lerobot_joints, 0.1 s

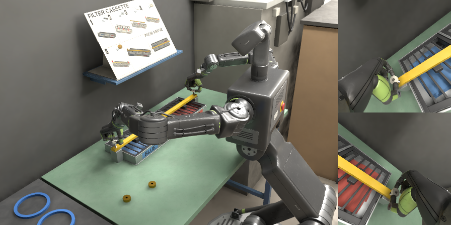R joints 80 73 -81 119 57 -68 57, 476 -316 90, 0 0 -100, 100 -10 0, 10, tips 17 28 106, 18 63 107, 6 44 68, -10 41 60, -21 40 55. L joints 113 60 -123 101 74 -46 44, 547 303 91, -1 0 -100, -99 10 1, 9, tips 17 -29 107, 18 -62 108, 6 -44 64, -10 -42 57, -22 -42 52. Torso joints 361. Base. Camera -328 1233 915, 47 -74 -48, -86 -51 -5
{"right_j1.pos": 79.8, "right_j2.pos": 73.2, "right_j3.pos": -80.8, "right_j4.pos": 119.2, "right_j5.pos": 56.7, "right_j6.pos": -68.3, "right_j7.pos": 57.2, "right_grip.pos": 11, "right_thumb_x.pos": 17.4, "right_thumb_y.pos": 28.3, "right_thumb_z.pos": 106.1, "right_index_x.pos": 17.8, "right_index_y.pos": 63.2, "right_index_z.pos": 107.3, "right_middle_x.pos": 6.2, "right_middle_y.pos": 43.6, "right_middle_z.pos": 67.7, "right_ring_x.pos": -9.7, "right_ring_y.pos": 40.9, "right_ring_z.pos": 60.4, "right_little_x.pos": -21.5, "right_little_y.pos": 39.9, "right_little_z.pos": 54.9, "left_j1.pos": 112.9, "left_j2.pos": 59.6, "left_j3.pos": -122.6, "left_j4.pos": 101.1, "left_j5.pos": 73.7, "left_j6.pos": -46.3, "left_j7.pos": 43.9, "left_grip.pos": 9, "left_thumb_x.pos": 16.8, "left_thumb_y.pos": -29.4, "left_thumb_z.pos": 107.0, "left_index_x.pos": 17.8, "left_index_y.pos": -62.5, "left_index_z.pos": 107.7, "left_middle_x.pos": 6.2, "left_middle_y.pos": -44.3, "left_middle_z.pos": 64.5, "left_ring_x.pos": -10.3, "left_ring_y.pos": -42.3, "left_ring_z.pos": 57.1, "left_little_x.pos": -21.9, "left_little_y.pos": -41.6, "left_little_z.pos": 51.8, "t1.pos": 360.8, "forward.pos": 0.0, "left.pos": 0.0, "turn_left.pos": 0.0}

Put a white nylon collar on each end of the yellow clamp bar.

{"right_j1.pos": 79.4, "right_j2.pos": 73.2, "right_j3.pos": -81.0, "right_j4.pos": 119.2, "right_j5.pos": 56.2, "right_j6.pos": -68.0, "right_j7.pos": 57.4, "right_grip.pos": 8, "right_thumb_x.pos": 17.3, "right_thumb_y.pos": 29.0, "right_thumb_z.pos": 105.5, "right_index_x.pos": 18.1, "right_index_y.pos": 60.4, "right_index_z.pos": 106.1, "right_middle_x.pos": 6.2, "right_middle_y.pos": 43.6, "right_middle_z.pos": 67.8, "right_ring_x.pos": -9.8, "right_ring_y.pos": 40.8, "right_ring_z.pos": 60.4, "right_little_x.pos": -21.2, "right_little_y.pos": 40.0, "right_little_z.pos": 55.0, "left_j1.pos": 112.5, "left_j2.pos": 59.6, "left_j3.pos": -122.6, "left_j4.pos": 101.1, "left_j5.pos": 73.3, "left_j6.pos": -46.0, "left_j7.pos": 44.2, "left_grip.pos": 0, "left_thumb_x.pos": 16.1, "left_thumb_y.pos": -31.3, "left_thumb_z.pos": 105.9, "left_index_x.pos": 18.4, "left_index_y.pos": -57.4, "left_index_z.pos": 105.5, "left_middle_x.pos": 6.2, "left_middle_y.pos": -44.6, "left_middle_z.pos": 65.2, "left_ring_x.pos": -10.5, "left_ring_y.pos": -42.6, "left_ring_z.pos": 57.1, "left_little_x.pos": -21.5, "left_little_y.pos": -41.5, "left_little_z.pos": 51.7, "t1.pos": 360.7, "forward.pos": -0.2, "left.pos": 0.0, "turn_left.pos": 0.0}
